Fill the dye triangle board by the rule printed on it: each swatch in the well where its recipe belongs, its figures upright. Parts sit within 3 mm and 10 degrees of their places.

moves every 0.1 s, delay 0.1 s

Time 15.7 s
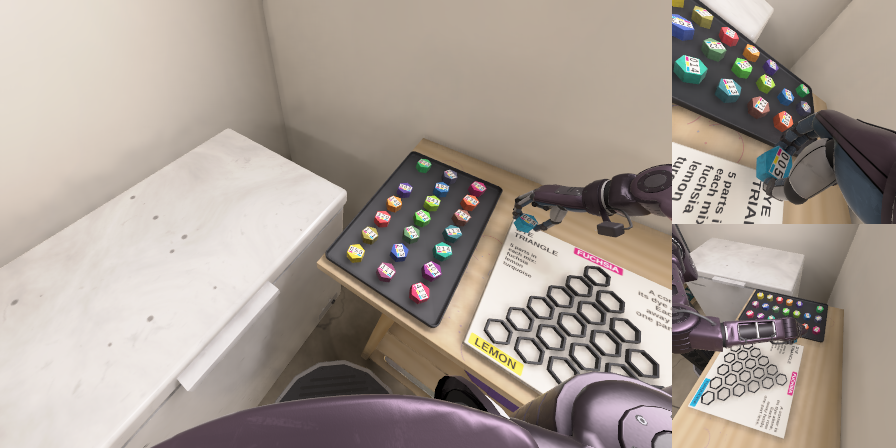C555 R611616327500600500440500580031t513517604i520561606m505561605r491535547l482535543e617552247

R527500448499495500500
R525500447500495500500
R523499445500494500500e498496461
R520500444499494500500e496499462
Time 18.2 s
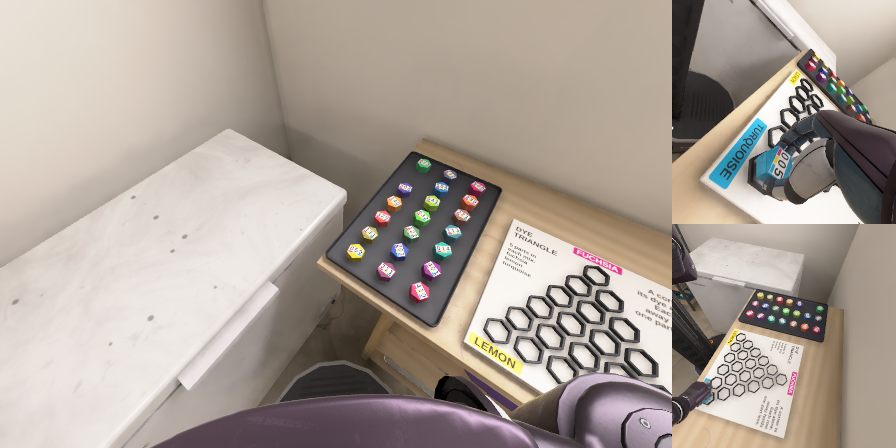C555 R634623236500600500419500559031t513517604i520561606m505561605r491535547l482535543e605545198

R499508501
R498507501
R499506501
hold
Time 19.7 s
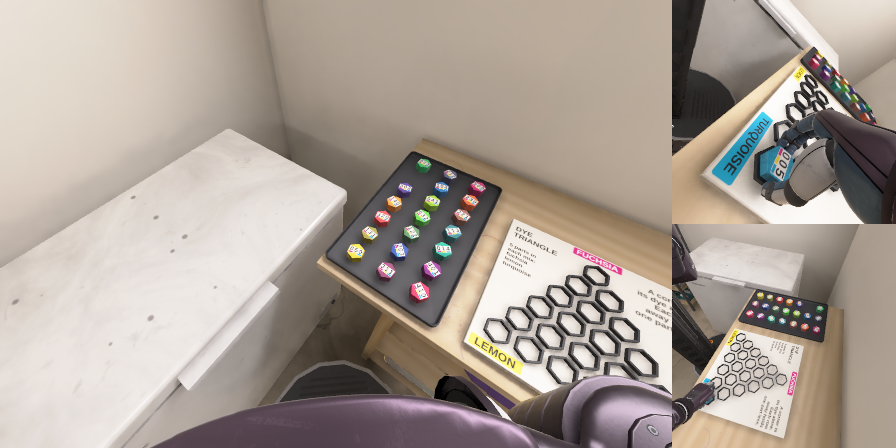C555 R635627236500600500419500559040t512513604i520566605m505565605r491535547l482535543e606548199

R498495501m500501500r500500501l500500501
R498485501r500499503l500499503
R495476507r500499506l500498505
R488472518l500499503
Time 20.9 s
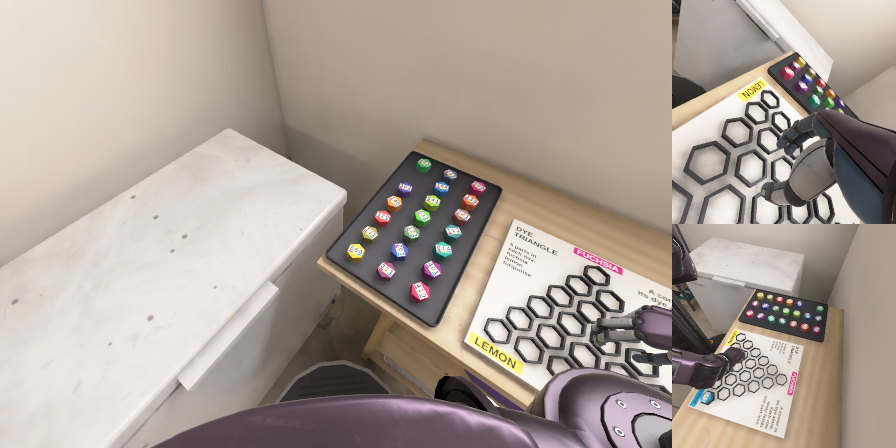C555 R613615272501600499417501555040t512513604i520566605m505566605r491533556l482533549e610538210

R469500553l500500501
R468499553501498501500
R468499553500498500500
R468499553500498500500
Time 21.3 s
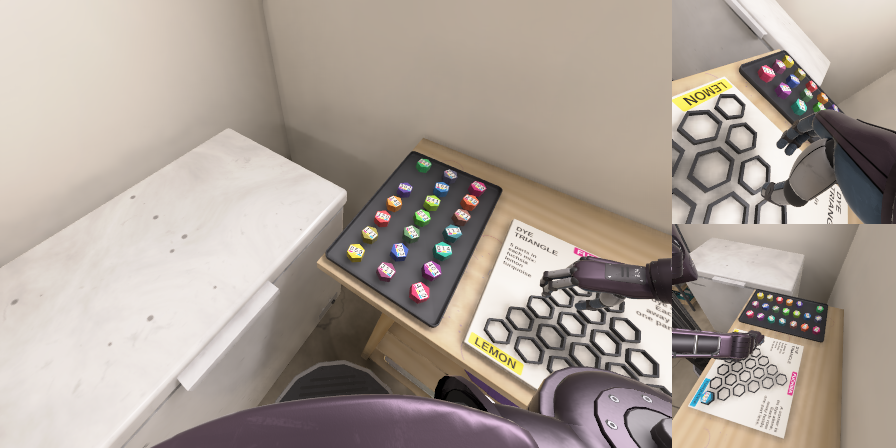C555 R601615293500600500415500553040t512513604i520566605m505566605r491533556l482533549e615541225

R469500553
R468500553501499500500
R468500553501498500500
R468499553
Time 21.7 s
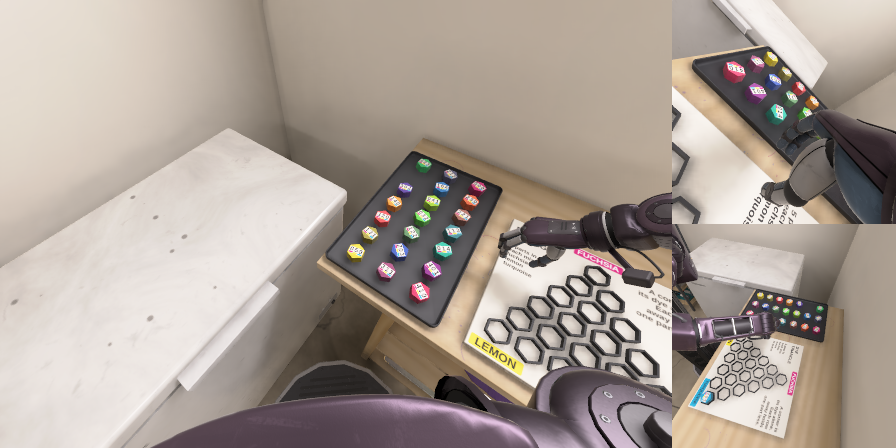C555 R589615314500600499414500551040t512513604i520566605m505566605r491533556l482533549e617549243

R469499553501498500500
R469499552
R468500552501498499500
R468500552
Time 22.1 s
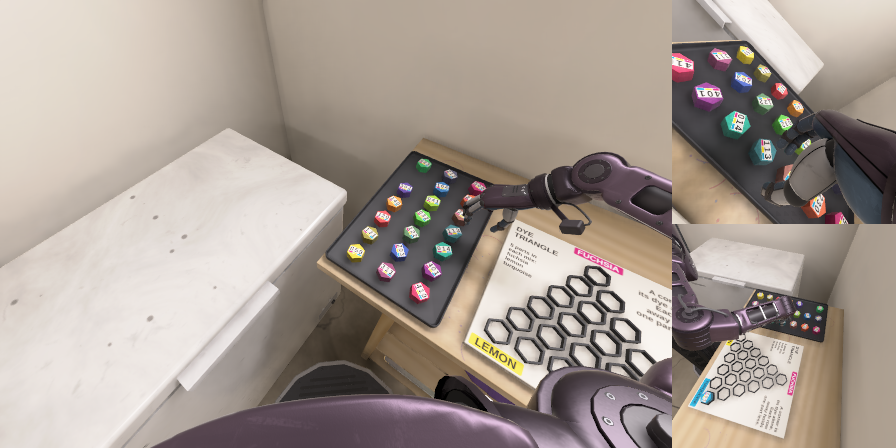C555 R579615332499600500413500549040t512513604i520566605m505566605r491533556l482533549e615556257

R469502551500498500500
R471506548e473514549
R476511540
R484514526501499499500
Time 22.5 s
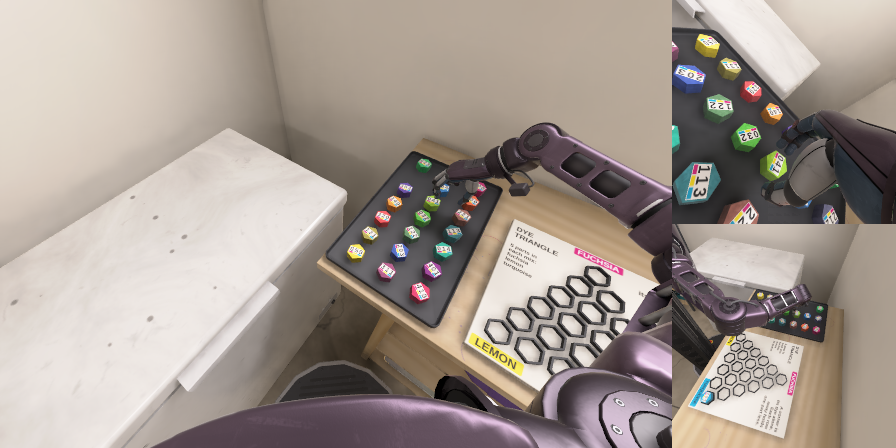C555 R566617353499600499412500547040t512513604i520566605m505566605r491533556l482533549e603565281

R492513513
R498507504
hold
hold
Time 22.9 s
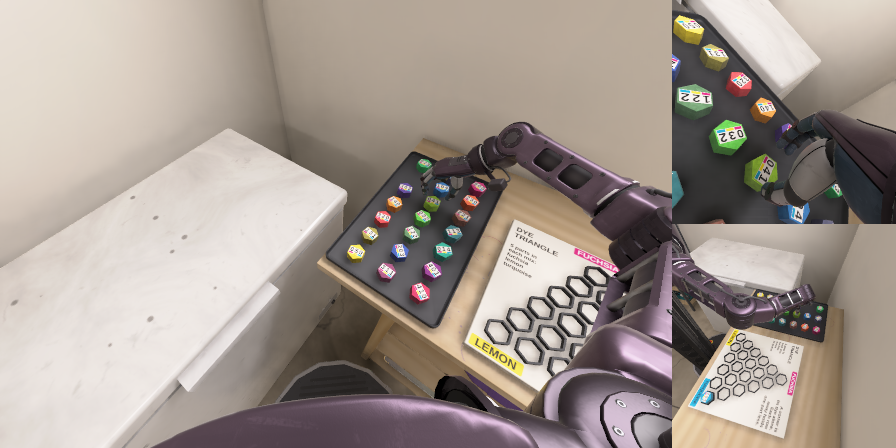C555 R564621357500600499411500547040t512513604i520566605m505566605r491533556l482533549e600567285

hold
R499506499
R498512500500499500500
R498516500
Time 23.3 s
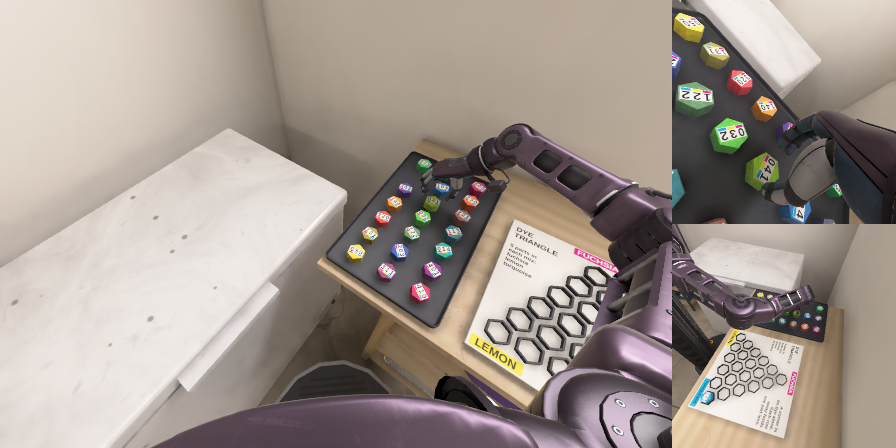C555 R564623357500600499411500546040t512513604i520566605m505566605r491533556l482533549e600568285

R499515500
R499512499
R499509499
hold
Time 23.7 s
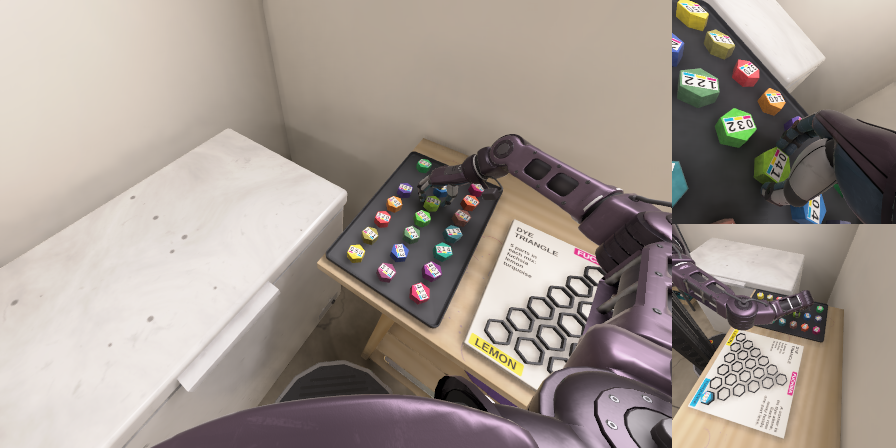C555 R564628357500600500411500546040t512513604i520566605m505566605r491533556l482533549e599570286

hold
hold
Rt501506500i500494500m500494500
Rt501502500i500498500m500498500
Rt501507500i500497500m500498500r500500499
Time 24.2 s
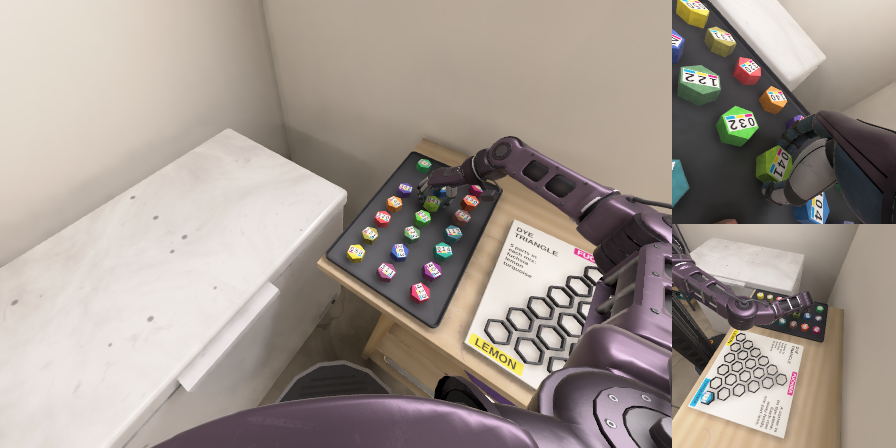C555 R564629357500600500411500546035t513515604i520562605m505563605r491533556l482533549e599570286

Rt500499500i500495500m500495500
Rt500499500m500495500
Rt500503500i500499500m500499500
Rt501511498i500499499m500500499
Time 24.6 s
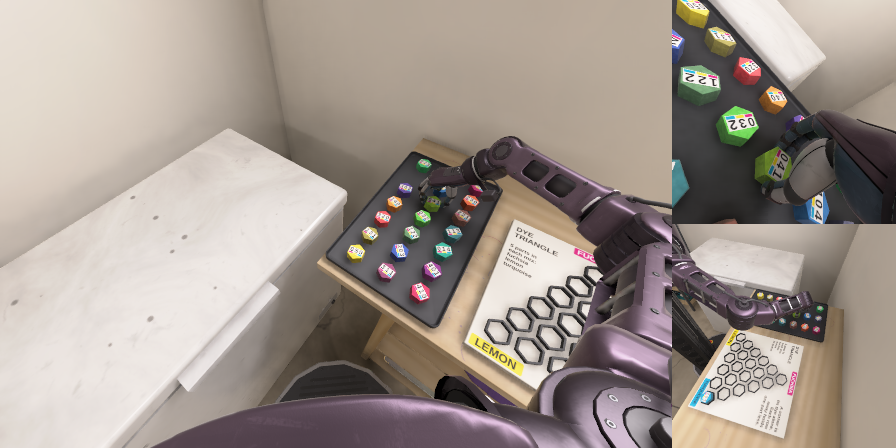C555 R564629357500600500411500546034t513514605i520560606m505560605r491533555l482533549e599570286

Rt501517497i500498499m500499499r500500497l501500498
R499498499i499494499m500495499
R499490499i499492498m499493498
R500480497r500500498l501500498
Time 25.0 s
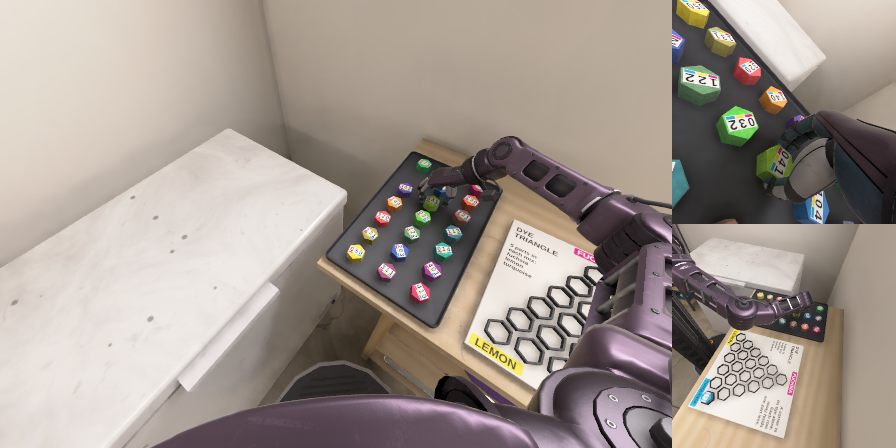C555 R564628357500600499411500546031t513519604i520562605m505562605r491533553l482533548e599570285

R503471487r500500498
R507468474501501500500r500500498l500500498
R511476458500502500500
R514486446500503500500r500500498l500500498
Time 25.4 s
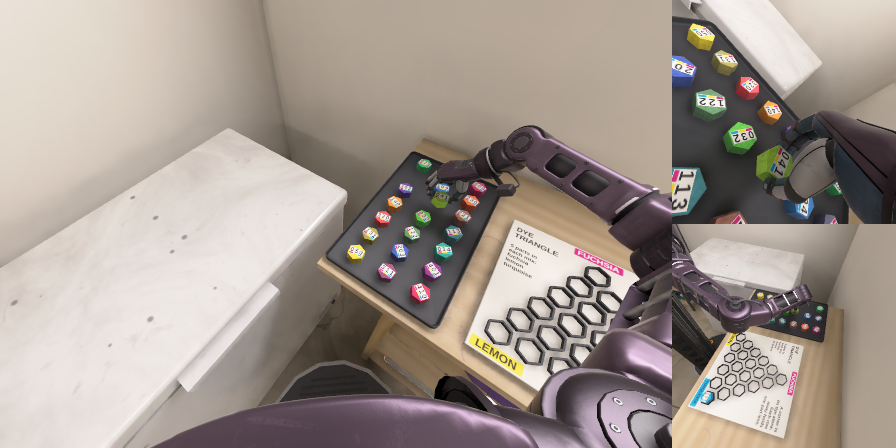C555 R567617348500600500412500547031t513518604i520561605m505562605r492533551l482533545e606564276

R516495440500503500500
R516498440500503500500
R516500440499503501500
R516500440499503501500r500501499l500501499
